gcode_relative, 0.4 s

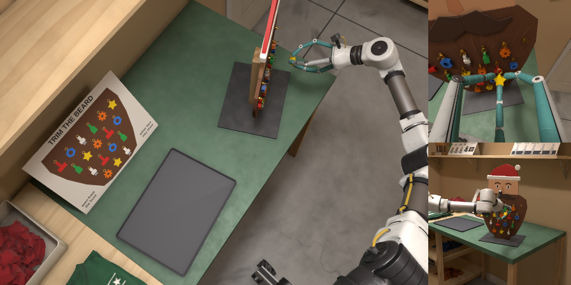R 634 -605 228, 74 42 -52, 12 -85 -52, 23, tips 0 -17 198, 15 9 199, -16 10 199. Base. Camera 195 87 1415, 31 -23 -93, -66 -75 -3

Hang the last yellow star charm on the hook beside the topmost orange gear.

G91 G1 X48.6 Y-34.8 Z22.9 A-1.3 B-5.8 C-5.0 S8.3
